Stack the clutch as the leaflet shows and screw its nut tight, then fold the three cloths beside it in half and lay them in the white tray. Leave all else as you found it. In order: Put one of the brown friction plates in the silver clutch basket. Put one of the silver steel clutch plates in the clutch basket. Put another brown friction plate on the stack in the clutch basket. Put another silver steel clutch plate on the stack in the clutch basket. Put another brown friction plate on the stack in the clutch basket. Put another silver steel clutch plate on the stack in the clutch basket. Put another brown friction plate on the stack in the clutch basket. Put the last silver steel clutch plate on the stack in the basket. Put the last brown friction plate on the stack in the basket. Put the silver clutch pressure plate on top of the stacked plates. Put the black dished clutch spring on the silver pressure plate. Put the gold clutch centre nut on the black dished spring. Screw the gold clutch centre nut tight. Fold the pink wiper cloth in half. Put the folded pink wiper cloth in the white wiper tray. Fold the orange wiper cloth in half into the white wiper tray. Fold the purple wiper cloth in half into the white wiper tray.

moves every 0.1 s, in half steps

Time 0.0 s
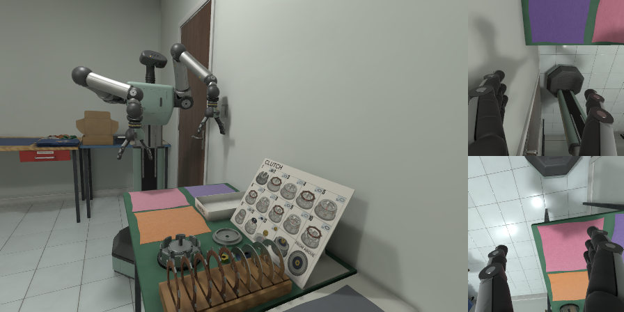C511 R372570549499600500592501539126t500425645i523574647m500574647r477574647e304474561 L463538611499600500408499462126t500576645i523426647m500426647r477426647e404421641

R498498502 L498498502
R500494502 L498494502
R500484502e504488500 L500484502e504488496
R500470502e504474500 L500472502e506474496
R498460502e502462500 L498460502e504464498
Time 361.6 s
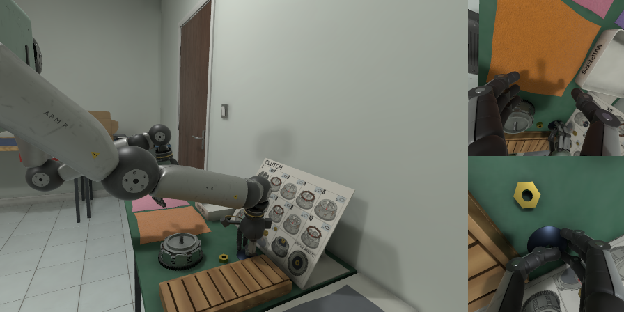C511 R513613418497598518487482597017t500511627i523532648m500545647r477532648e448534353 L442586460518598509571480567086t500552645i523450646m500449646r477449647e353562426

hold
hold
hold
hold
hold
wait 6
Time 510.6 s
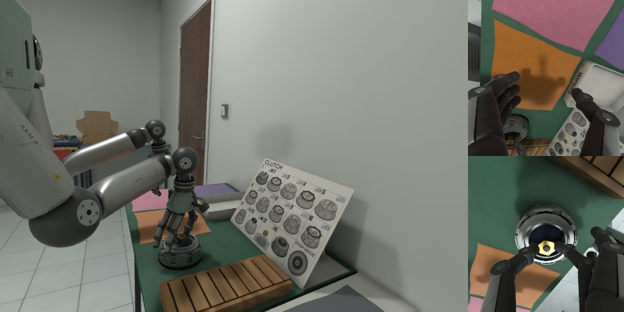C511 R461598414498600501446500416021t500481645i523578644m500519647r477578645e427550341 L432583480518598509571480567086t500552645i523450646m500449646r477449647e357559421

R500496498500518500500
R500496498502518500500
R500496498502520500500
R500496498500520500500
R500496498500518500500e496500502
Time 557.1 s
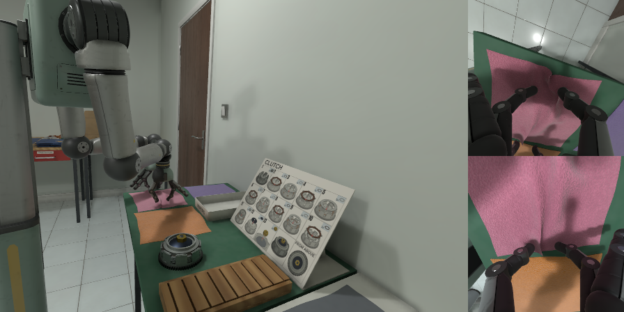C511 R420607506502600501589498546031t500472645i523602629m500521646r477602629e417546415 L396607545498600499574502568031t500528645i523398629m500479646r477397629e343548479

Rt500503500 Lm500500501
Rm500504501r500502499 Lt500496499i500501501m500504499r500501501
Ri500504497 Lt500498500i500499500m500498500r500496496
Ri500504496 Lr500496496
Li500499499m500496501
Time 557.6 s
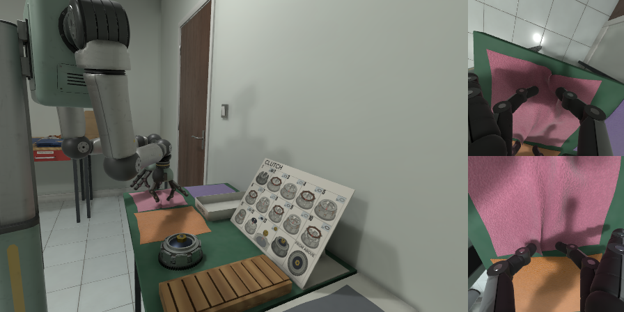C511 R420607506502600501589498546030t500475645i523602630m500523647r477603629e417546415 L396607545498600499574502568028t500525645i523397629m500479646r477400631e343548479

Ri500501499 Lr500496497
hold
Li500497497r500496497
Lr500499499
Li500496496
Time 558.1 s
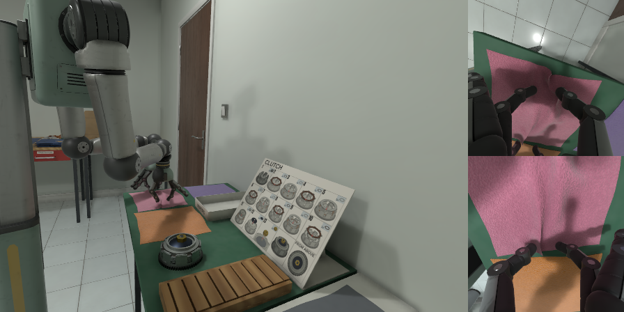C511 R420607506502600501589498546030t500475645i523603629m500523647r477603629e417546415 L396607545498600499574502568030t500525645i523400632m500477646r477397628e343548479

Li500496496
Lr500499499
hold
hold
R500508498 L498506498
R498516498 L498516498
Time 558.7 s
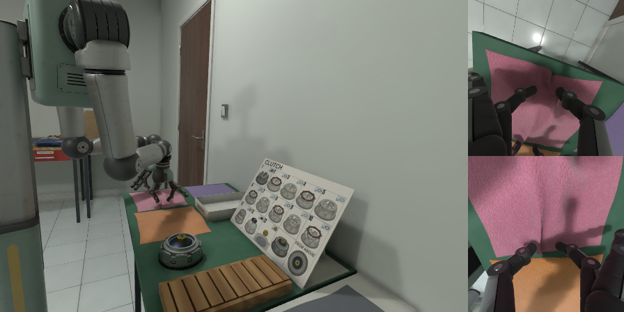C511 R420608506502600501589498546030t500475645i523603629m500523647r477603629e417546415 L396608545498600499574502568030t500525645i523400632m500477646r477399631e342548479

R498516498 L500518498
R500514498 L500514498
R500510498 L500510498
R500504498 L500506496
R500500498
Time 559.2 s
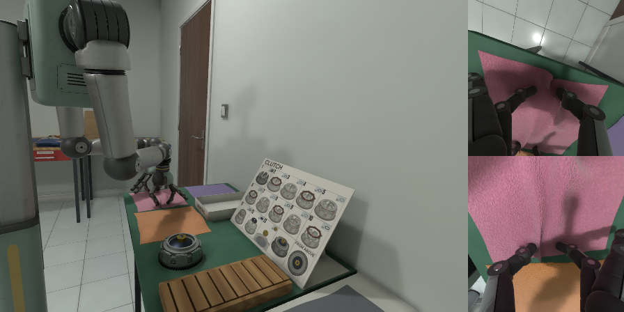C511 R420611506502600501589498546030t500475645i523603629m500523647r477603629e416546415 L396611545498600499574502568030t500525645i523400632m500477646r477399631e340548482

hold
L500498498
hold
R500500498
R500502498 L500502498
R500506498 L500504498
R500506498 L500504498
R500508498 L500506498
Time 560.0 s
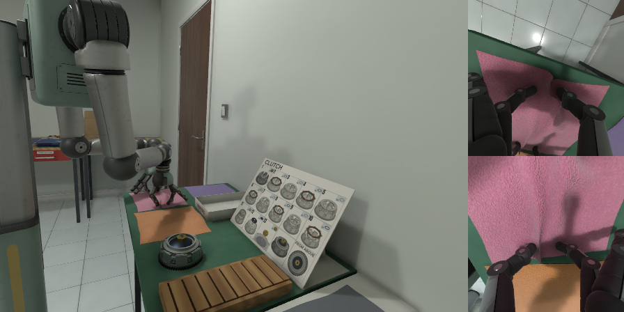C511 R420612506501600501589498546030t500475645i523603629m500523647r477603629e416546416 L396612545499600499574502568029t500525645i523400632m500477646r477399631e340548482

hold
hold
Rm500499500 L498506498
R500506498
hold
L498504498
Lt500501501
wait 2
R500506498500500500500
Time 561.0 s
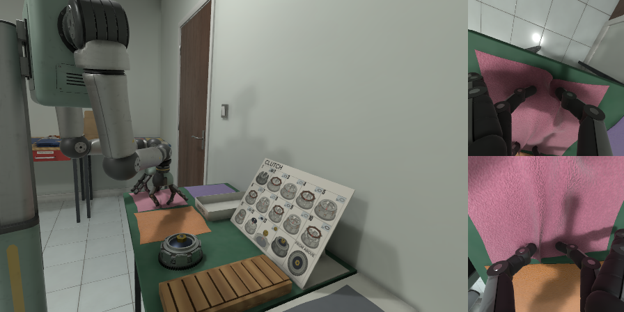C511 R420612506501600501589499546030t500475645i523603629m500523647r477603629e416546416 L396612545499600499574501568029t500524645i523400632m500477646r477399631e339548482

L498504498500500500500t500501501
R500506498498500500500
Rm500499500 L498506498
R500506498500500500500 Lm500500501
Lt500502501
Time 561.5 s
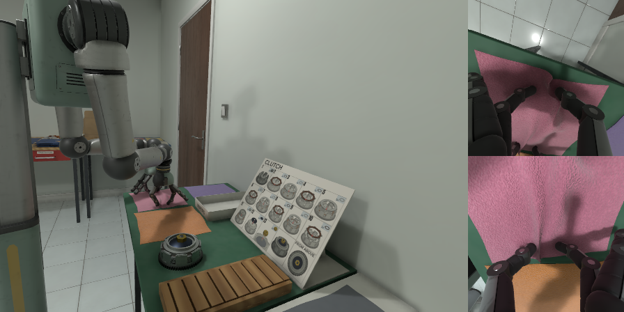C511 R420612506500600500589500546030t500475645i523603629m500523646r477603629e416546416 L396612545499600500574501568029t500524645i523400632m500477647r477399631e339548482

hold
hold
Rt500502500m500498500 Lt500499500i500497498m500502500
Rt500505500m500495500 L498506498t500495500m500506500
L498504498
Rt500501500 Lt500495500m500502500
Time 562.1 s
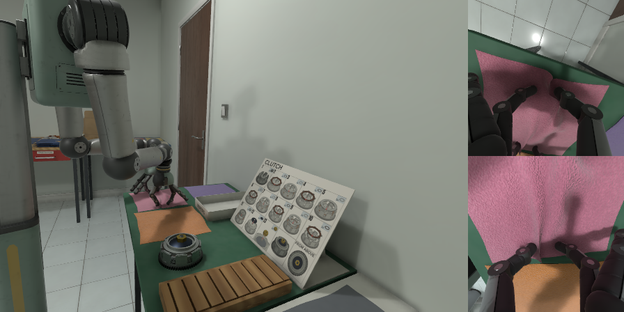C511 R420611506500600500589500546029t500476645i523603629m500522647r477603629e416546416 L396612545499600499574501568026t500522645i523398630m500478647r477399631e339548482

R498506496t500503499m500496499 Lt500494500m500500499
Rt500507498i500497503m500491497r500497502 Lt500494500
Rt500510497i500494505m500487496r500494505 Lt500494500
Ri500494505r500494505 L496504496t500494499
R502504498i500494505r500494505 Lt500497499m500503500r500499499
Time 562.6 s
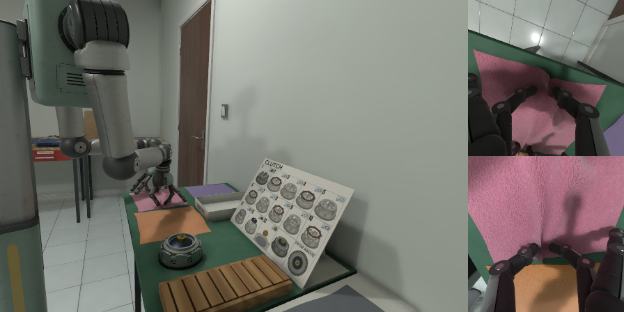C511 R420612506500600500589500546012t500480644i523597633m500511643r477598633e415546416 L396612546499600500574500568022t500518646i523398629m500478646r477399631e339548482

Rt500507498i500494505m500496499r500494505 Lt500493497i500504503m500508498r500501501
R502504498t500506499i500494505r500493505 Lt500491497i500506505m500512497r500505504
Ri500493505m500497499r500493505 Lt500491497i500506505r500507506
R502504498t500505499m500498500r500493504 L496504496i500506505m500507498r500507506
R502506498t500505499m500498500r500494504 Lt500494498i500506505m500505499r500506505
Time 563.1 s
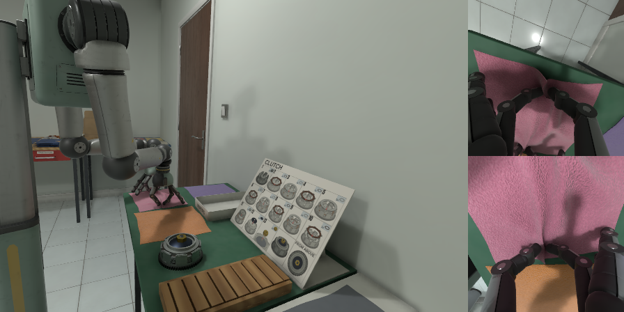C511 R420612506500600500589500546006t500484643i523589640m500507643r477588640e415546416 L396613545499600500574501568004t500512643i523405635m500490643r477406636e339548482

Rt500505499i500498501r500495503 Li500507505r500506504
Rt500506499i500498501m500498500r500495503 L498504498t500495499i500507504
Ri500497501r500497501 Lt500495499i500507504m500503500
Ri500496502r500498501 L498504496t500495499i500507504r500504502
Rt500506499i500496502m500499500r500498501 L498506496t500495499i500507504m500503499r500505503
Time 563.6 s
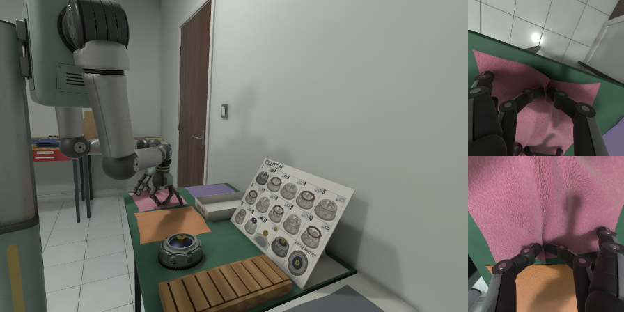C511 R420612506500600500589500546003t500484644i523585642m500505643r477583643e415546416 L396613546499600500574501568001t500510643i523415641m500491644r477413641e339548483

Ri500495503r500497501 Lt500494499i500507504m500504499r500505503
R504504498t500507499i500495502m500498500 L498504496r500505503
Li500503501
R504506498i500498501r500498501 L498506496t500494498m500505498r500502501
Rt500507498i500498501m500497499 Lt500494498i500502500
Lm500506498
R504506498 L498504496r500501500
